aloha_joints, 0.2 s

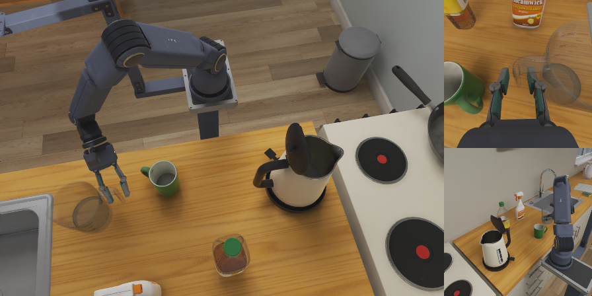R joints 47 40 -30 117 87 73 30, 414 -306 90, 80 19 -57, 23 -97 0, 34. Camera 712 -79 921, -42 8 -91, 19 98 0
[0.816, 0.698, -0.517, 2.051, 1.526, 1.273, 0.517, 0.35]

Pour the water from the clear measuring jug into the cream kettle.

[0.803, 0.711, -0.503, 2.050, 1.552, 1.257, 0.510, 0.35]
